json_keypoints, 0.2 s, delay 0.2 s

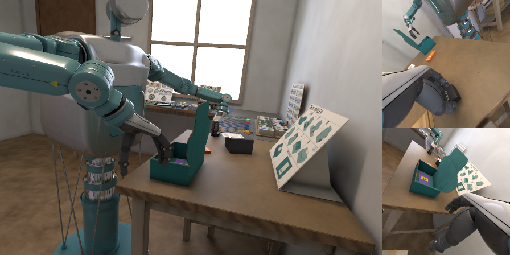R 412 -312 933, 3 5 -100, 53 84 6, 83, tips 15 -2 125, 21 96 125, 4 97 126. L 395 523 818, 0 0 -100, 1 100 0, 33, tips 15 -22 124, 21 -69 125, 4 -70 125. Base. Camera 668 -740 1152, -31 92 -23, 94 34 8
{"right": {"points": [408.4, -317.7, 1052.6, 384.8, -356.0, 929.9, 440.0, -268.6, 935.7], "thumb": [15.3, -2.3, 124.6], "index": [21.1, 95.8, 125.1], "middle": [3.8, 96.5, 125.6]}, "left": {"points": [395.3, 523.3, 937.8, 395.7, 549.8, 817.9, 395.0, 497.1, 817.8], "thumb": [15.2, -21.7, 124.1], "index": [21.4, -68.7, 125.4], "middle": [3.6, -70.1, 125.1]}, "base": [0.0, 0.0, 0.000]}

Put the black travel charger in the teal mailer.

{"right": {"points": [407.8, -318.2, 1052.5, 384.1, -356.6, 929.8, 439.4, -269.0, 935.6], "thumb": [15.2, -2.6, 124.4], "middle": [3.8, 97.2, 125.6]}, "left": {"points": [392.3, 512.2, 968.2, 392.7, 531.4, 848.2, 392.2, 493.3, 848.2], "thumb": [16.5, -41.2, 119.3], "index": [20.7, -54.2, 121.5], "middle": [3.8, -63.3, 123.1]}, "base": [0.1, 0.0, 0.000]}
